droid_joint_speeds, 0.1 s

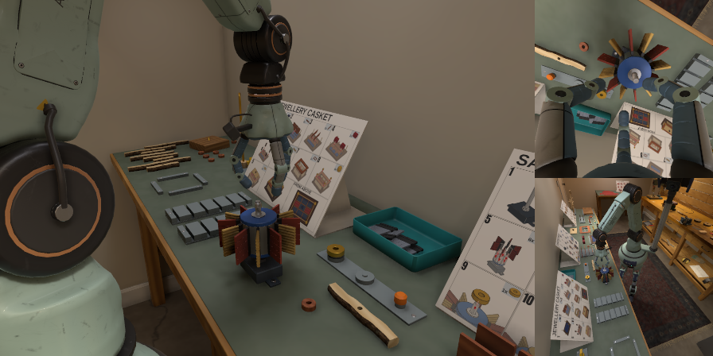R joints 30 9 119 6 45 -60, 335 -192 201, 1 0 -100, 89 45 1, 61, tips 0 -38 146, 34 19 146, -34 20 146. Torso joints 274. Base. Camera -334 -258 455, 93 9 -34, 9 -100 -3

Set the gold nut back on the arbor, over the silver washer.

[0.52, 0.43, -0.59, 0.09, 0.22, -2.29, 0.63, 0.000, 0.025, -0.010, -0.039, -0.021, -0.010, 0.036, -0.025, -0.009, 0.000, 0.000, 0.000, 0.00]
